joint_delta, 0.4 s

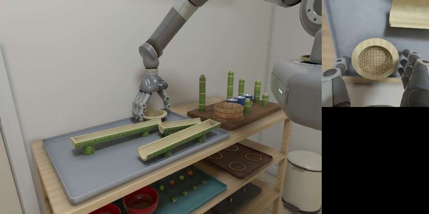R joints 49 62 24 76 -43 56 -88, 603 -371 45, 1 1 -100, 56 83 1, 147, tips 0 -86 176, 30 83 178, 0 84 178, -30 84 178. Torso joints 844. Base. Camera 240 514 355, 33 -90 -29, -94 -33 -4

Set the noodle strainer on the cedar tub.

R500500500501501497501478t500514500i500488500m500487500r500488500 B500500500
